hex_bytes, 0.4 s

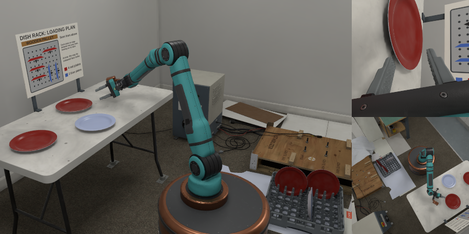R -492 757 1995, -91 35 -23, -34 -94 -9, 52. Base. Camera 1574, 0 42 91, 100 0 0

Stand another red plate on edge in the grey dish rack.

8077F28277F580680E878800800800
